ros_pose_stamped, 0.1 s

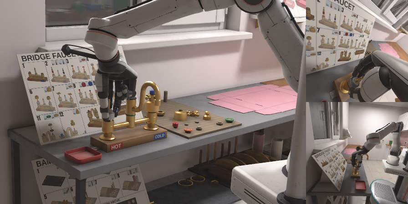R 510 432 114, -1 0 -100, 80 -60 0, 32, tips 22 36 177, 34 92 178, 8 88 178, -14 57 94, -30 56 84. Base. Camera -928 921 559, 88 -39 -26, -39 -92 4
pose: {position: {x: 0.5099, y: 0.4321, z: 0.1143}, orientation: {x: 0.894, y: 0.449, z: -0.004, w: 0.000}}
gripper: {position: 0.0325}
thumb: {thumb_x: 0.0217, thumb_y: 0.0364, thumb_z: 0.1766}
index: {index_x: 0.0336, index_y: 0.0924, index_z: 0.1776}
middle: {middle_x: 0.0084, middle_y: 0.0879, middle_z: 0.1782}
ring: {ring_x: -0.0137, ring_y: 0.0568, ring_z: 0.0939}
little: {little_x: -0.0300, little_y: 0.0555, little_z: 0.0844}
base: {forward: 0.0000, left: 0.0000, turn_left: 0.000}

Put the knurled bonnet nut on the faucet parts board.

pose: {position: {x: 0.5102, y: 0.4328, z: 0.1154}, orientation: {x: 0.818, y: 0.575, z: 0.001, w: -0.003}}
gripper: {position: 0.0158}
thumb: {thumb_x: 0.0217, thumb_y: 0.0475, thumb_z: 0.1741}
index: {index_x: 0.0326, index_y: 0.0852, index_z: 0.1766}
middle: {middle_x: 0.0084, middle_y: 0.0856, middle_z: 0.1760}
ring: {ring_x: -0.0137, ring_y: 0.0573, ring_z: 0.0898}
little: {little_x: -0.0295, little_y: 0.0560, little_z: 0.0809}
base: {forward: -0.0002, left: 0.0000, turn_left: 0.000}
